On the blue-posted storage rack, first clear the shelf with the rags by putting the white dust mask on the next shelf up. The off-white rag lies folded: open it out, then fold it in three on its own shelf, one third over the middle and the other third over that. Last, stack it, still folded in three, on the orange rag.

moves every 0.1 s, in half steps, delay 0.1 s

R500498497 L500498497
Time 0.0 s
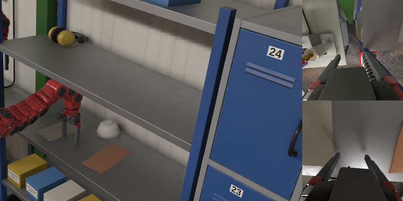C525 R437757661500600500577500436080e405695624 L330705738500600500577500437080e300643700

R505496503505500496500 L500498497
R515490511511500491500e495496491
R526482525523498483500e481502487
R538474536530498477500e469506485
R546470542537498473500e460522490
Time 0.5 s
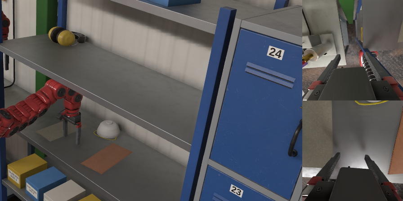C525 R439757663503600504577500437080e404695624 L331705738500600500577500437080e300643700

R552466545541498468500e456526495
R554466541542496469500e458534491
R555468537542492469500e464532483
R557466530543488471500e476536478
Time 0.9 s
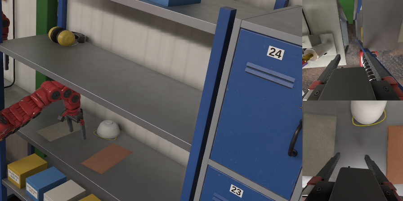C525 R446753670517596523578501438080e398698622 L330705738500600500577500437080e300643700

R559466526545486472500e489538472
R561462519543482473500
R560460514543480473500
R559460510542480475500
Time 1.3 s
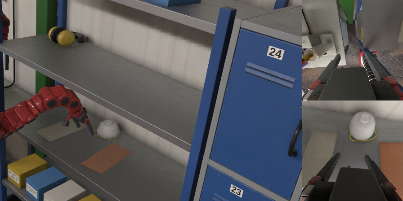C525 R454748675527585545583503444080e395703619 L330705738500600500577500437080e300643700

R557456509543480473500
R552456505542480475500
R549456502543480473464
R541458499539482477500e531540453 Le505498503
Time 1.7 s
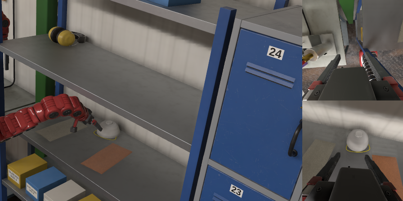C525 R463742677531569565589503454080e398708612 L330705738500600500577500437080e300643700

R534460497534486478500e527538458
R523470496524490485500
hold
hold
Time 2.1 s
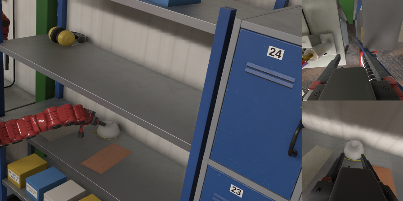C525 R469736677532553578592500462046e402713606 L330705738500600500577500437080e300643700

hold
hold
hold
R500498497
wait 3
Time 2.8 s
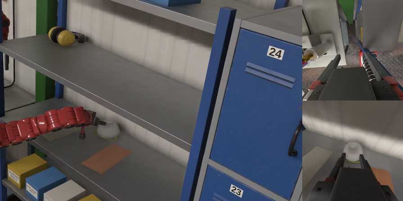C525 R470735677532550580593500463044e402714605 L331705738500600500577500437080e300643700

hold
R497496497
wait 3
R509500516
R520504538
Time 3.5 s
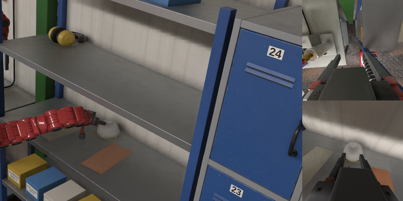C525 R469735677532550580593500463044e402713605 L330705738500600500577500437080e300643700

R533508569
R542510588502500499500e586476505
R545518596e595468506
R543524590e598462513
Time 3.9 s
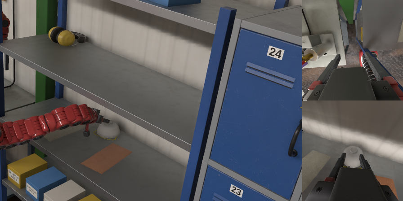C525 R474737687532550580593500464044e409712605 L330705738500600500577500437080e300643700

R536530567e581466515
R527532540
R516524518
hold
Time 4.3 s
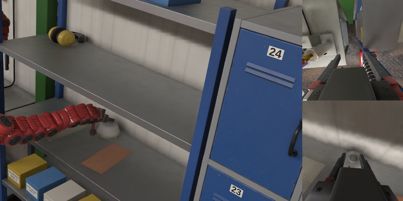C525 R479742698532550581593500464044e421707607 L331705738500600500577500437080e300643700

hold
hold
R502496499500500500500
hold
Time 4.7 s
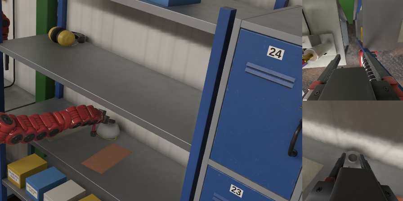C525 R480743699532550581593500463044e423706607 L331705738500600500577500437080e300643700

R499496498
hold
R497500497
R497504497
R499508498
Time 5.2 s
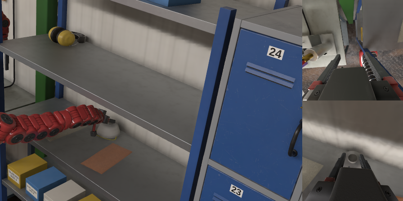C525 R480743699532550581593500463044e423706607 L330705738500600500577500437080e300643700

R499510498
R499510498
R497512497
R497512497
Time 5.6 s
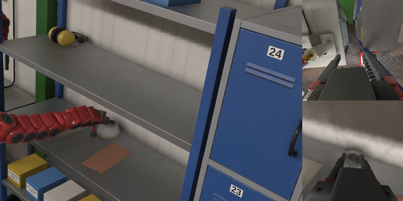C525 R480745699532550581593500463044e423706607 L331705738500600500577500437080e300643700

R497512497
R497496497
hold
hold
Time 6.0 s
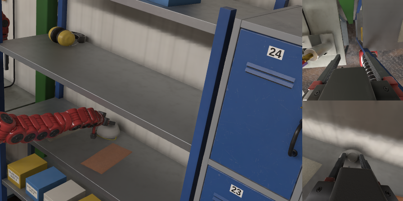C525 R480746698532549581593500463044e423707607 L330705738500600500577500437080e300643700

hold
hold
hold
R497496497500500500497
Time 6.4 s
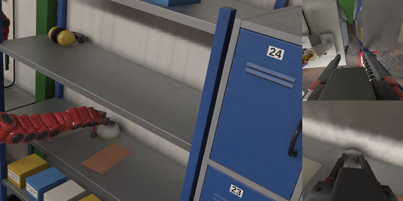C525 R480745699532550581593500463044e423707607 L331705738500600500577500437080e300643700

R499498498500500500496
hold
R497498500500500500497
hold
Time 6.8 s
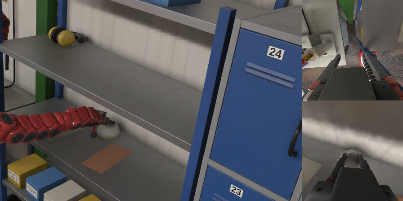C525 R480745699532550581593500463040e423707607 L331705738500600500577500437080e300643700

R496498498500500500497
hold
hold
hold
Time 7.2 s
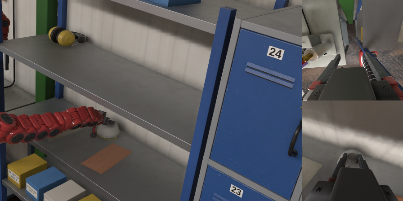C525 R480745699532550581593500463035e423707607 L331705738500600500577500437080e300643700

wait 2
R495474485498498501500
R498452470500498503500
R513434436501496504500
R530430403504494507497
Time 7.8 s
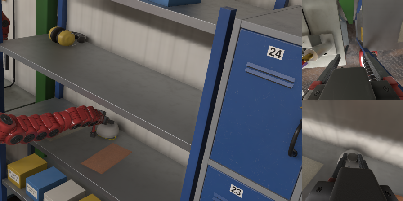C525 R479743698531550581593500463035e422707607 L331705738500600500577500437080e300643700

R542436380505492512496
R547438367505490512509
R545438362506490513497
R541440357505490512496
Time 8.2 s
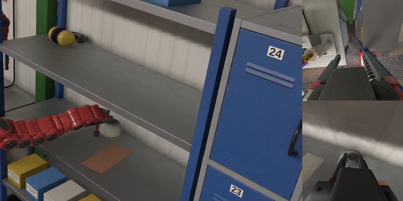C525 R484734683527550582594505466034e425707598 L330705738500600500577500437080e300643700

R535438357506490510509
R531440355506490510500
R528438352507492508497
R524440350507492508509
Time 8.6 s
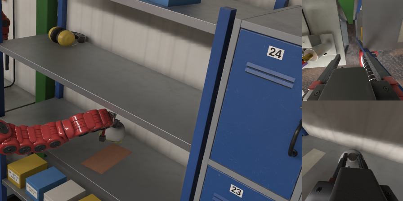C525 R490726662521549584595511470033e432705584 L331705738500600500577500437080e300643700

R520440351507494508500
R516440352507494508500
R511440351505496506500
R509440347507498505500
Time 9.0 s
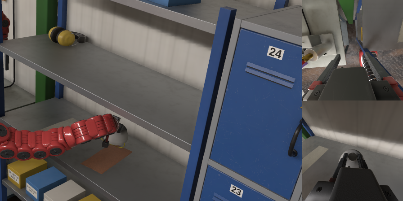C525 R494717640517548586595516473032e438702567 L331705738500600500577500437080e300643700

R503440350507500505500
R500438350
R494438349505502503500
R493436348504504502509
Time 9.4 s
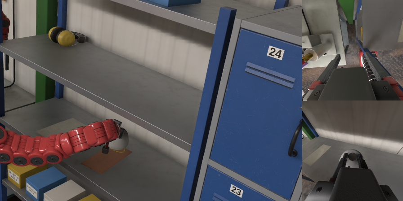C525 R495709618516545588594519473032e440698550 L331705738500600500577500437080e300643700

R489436349506506500500
R484434350506506500500
R481432353506508500500
R477430354504508499500
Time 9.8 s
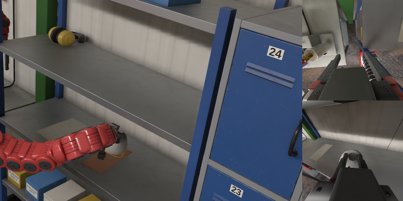C525 R494700596518544588593520471032e439694533 L331705738500600500577500437080e300643700

R474430356504510499500
R470426360503510497500
R466416366503512497500
R461408372503512495500
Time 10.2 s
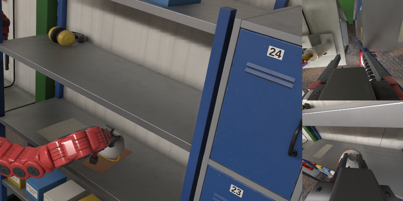C525 R491691575523542588592520466032e435689517 L331705738500600500577500437080e300643700

R459394388503512495500
R456382406505512493500
R458366433503510492509
R461356457502510490500
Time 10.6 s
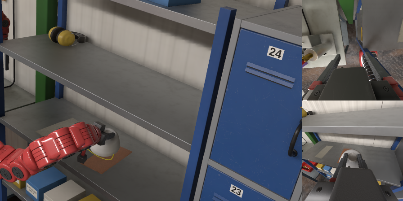C525 R486676557530540587590519461032e429681502 L331705738500600500577500437080e300643700

R464350489502510487500e474404472
R469348513502510487500
R476352542503508485500
R484360567503506485500
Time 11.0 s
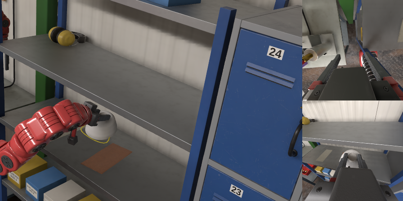C525 R481655552537538585589514456031e425666496 L331705738500600500577500437080e300643700

R496374590501504486500
R507394613500502487500
R519418629498502489500
R529444638497502490500e538452602
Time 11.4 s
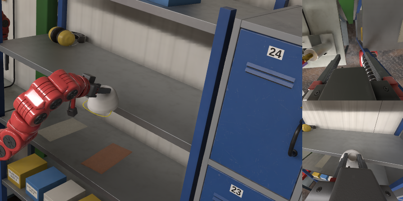C525 R480636564541535584588508454031e426653501 L331705738500600500577500437080e300643700

R533474646492500494500
R537500645489500496500
R537526645484498500509
R536548638480498504500e529482617 Le501500502
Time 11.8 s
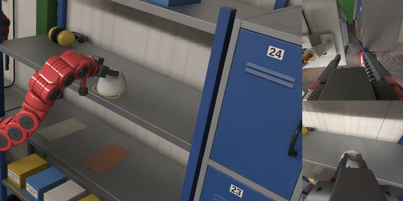C525 R485629585542537583588503453031e432645516 L331705738500600500577500437080e300643700

R533564624477498507500e520482606 Le501502502
R527572606477500507500
R517568572483500504500e514512575
R510556542e511532559
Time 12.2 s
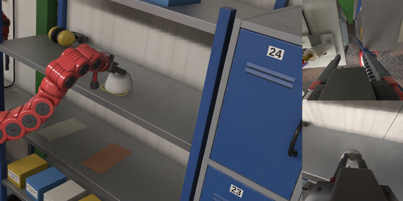C525 R490638604540546579589501455031e436643532 L331705738500600500577500437080e300644700

R502536517e510534539
hold
hold
hold
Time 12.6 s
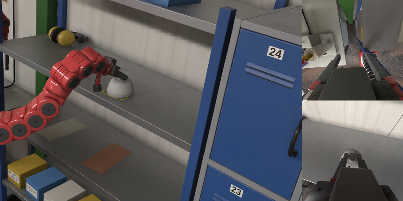C525 R492645610540550577589500454030e437647539 L331705738500600500577500437080e300644700

hold
hold
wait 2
R497500500
hold
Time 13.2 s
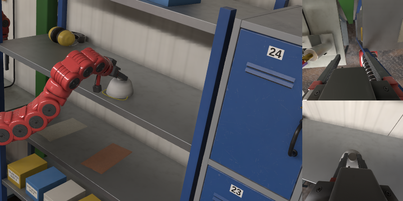C525 R492645610539550577589500454030e437647539 L331705738500600500577500437080e300644700

hold
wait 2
R497500500498500501512
R497500500498500501518
hold
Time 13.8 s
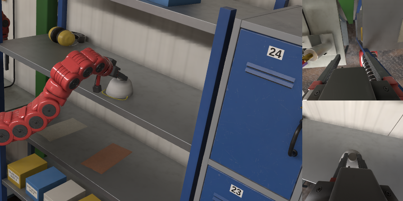C525 R492645610540550577589500454030e437648539 L331705738500600500577500437080e300644700

R496496495
R490474485
R483452467
R470444434502502499500
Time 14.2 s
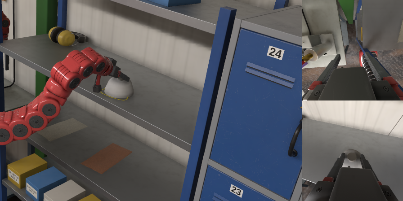C525 R492645610539551577589500454048e437647539 L331705738500600500577500437080e300644700

R465448401506502498500e483482419
R474472375513502494500e480526406
R495496359523502490500e481566401
R511528359529502488500
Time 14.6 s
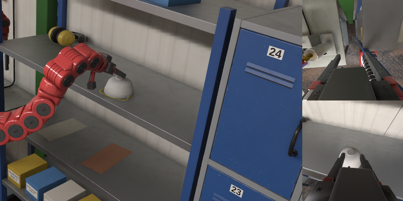C525 R488638598541549577588500453048e436644529 L331705738500600500577500437080e300644700

R520554364532504488500
R521578377534504487500
R517596391534506487500
R514616412532508488500
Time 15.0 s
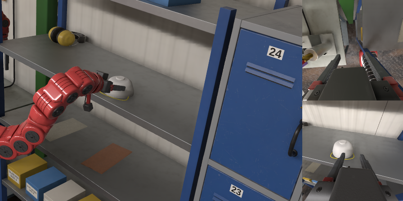C525 R490643578545534583588502452048e433661517 L331705738500600500577500437080e300644700

R511628436529510488500
R506636471523510490500
R507642505520510493500
R504636544513510497500
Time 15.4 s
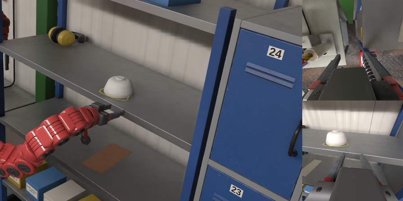C525 R492661566550517585586505449048e428688516 L331705738500600500577500437080e300644700

R502628572509510498500
R497616598501508502500
R490602614497508503500
R482592623494506505500
